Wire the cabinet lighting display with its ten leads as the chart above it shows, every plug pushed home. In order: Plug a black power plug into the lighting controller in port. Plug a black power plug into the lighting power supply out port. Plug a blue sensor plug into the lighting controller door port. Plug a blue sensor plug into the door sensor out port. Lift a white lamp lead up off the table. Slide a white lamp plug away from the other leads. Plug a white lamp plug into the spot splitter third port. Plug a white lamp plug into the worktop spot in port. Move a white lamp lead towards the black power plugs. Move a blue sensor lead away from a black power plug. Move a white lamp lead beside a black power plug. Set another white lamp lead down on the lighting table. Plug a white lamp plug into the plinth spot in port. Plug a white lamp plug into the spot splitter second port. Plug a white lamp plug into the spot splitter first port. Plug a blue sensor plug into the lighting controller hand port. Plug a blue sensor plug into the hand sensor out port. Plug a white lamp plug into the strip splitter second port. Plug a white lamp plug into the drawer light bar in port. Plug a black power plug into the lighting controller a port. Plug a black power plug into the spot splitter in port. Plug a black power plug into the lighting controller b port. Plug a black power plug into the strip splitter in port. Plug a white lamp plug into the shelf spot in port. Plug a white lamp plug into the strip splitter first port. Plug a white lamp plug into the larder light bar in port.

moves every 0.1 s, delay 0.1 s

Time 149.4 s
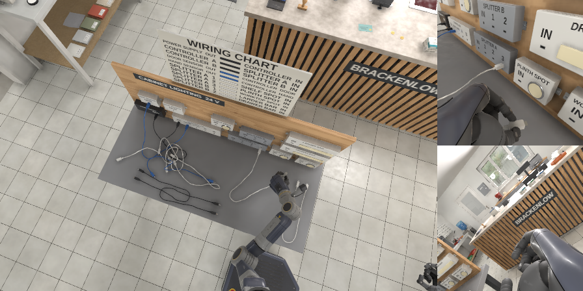C572 R707806210425514564565500576018t517524606i517571608m507543575r490540566l479539559e654818157 L581832316541577549577500436001t516464624i516442625m506455562r490457556l478458550e526817222

L527499499500482500500t502487496i502513495
L527499501500482500500t502485495i502515495
L526499505500483500500t502487496i502513496
L522499509500485500500t502485495i502515495
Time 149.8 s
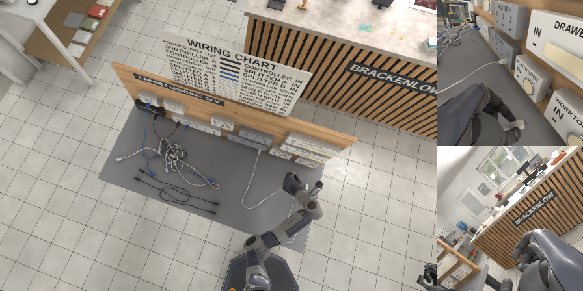C572 R707806210425514564565500576018t517524606i517571608m507543575r490540566l479539559e654818157 L593832317526577558591501459001t516464624i516441625m506455562r490456556l478458550e541809234

L517500513500489499500t502489497i502511496
L510501515500494499500t502487495i503514494
L505501513t502488496i502513495
L502500508t501489496i501511496
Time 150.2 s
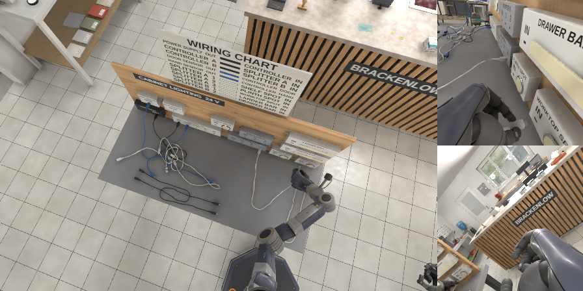C572 R708806210425514564565500576018t517524606i517571608m507543575r490540566l479539559e654818157 L599833323520577561595500469001t516464624i516442625m506455562r490456556l478458550e551801239

L500499503
hold
hold
hold
hold
